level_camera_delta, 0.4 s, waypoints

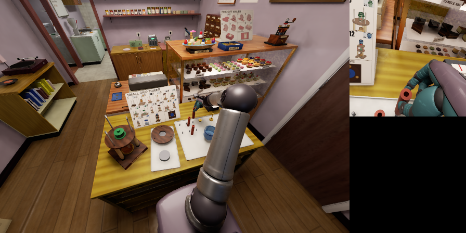R 157 606 704, -37 93 4, 9 -1 100, 7, tips 15 31 124, 16 62 125, 6 44 67, -10 40 59, -21 40 53. Base. Camera 775, 0 70 72, 100 0 0

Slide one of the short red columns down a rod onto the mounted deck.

R448407472499500490493t501517495i502484494m500501496r499501498l500501499 B500500500
